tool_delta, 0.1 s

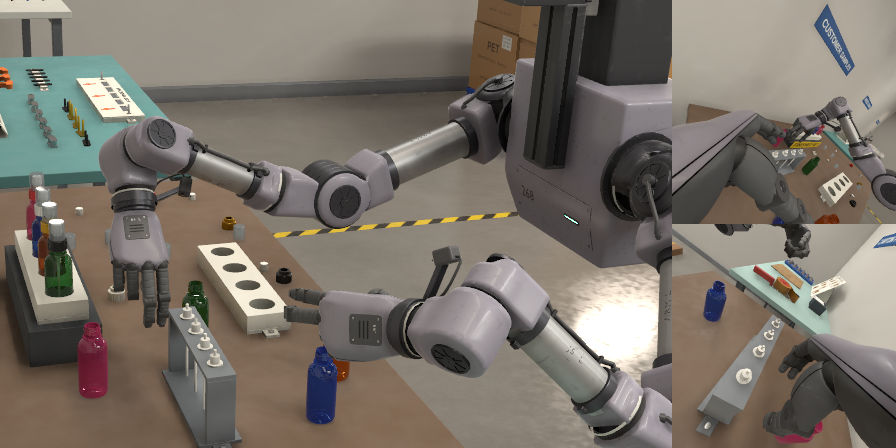R -230 658 1395, 0 100 0, 30 0 -95, 57, tips 15 11 125, 24 83 125, 5 83 125, -11 40 66, -27 38 59. L 38 536 1174, -9 34 94, 100 0 10, 96, tips 15 12 123, 26 -105 124, 5 -106 125, -11 -40 66, -27 -38 60. Base. Camera 787, 2 35 94, 100 -5 0

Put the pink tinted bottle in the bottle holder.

R497500499500500504499t500500500i500499500m500499500r500500500l500500500 L500500500t500500500r500500500l500500500
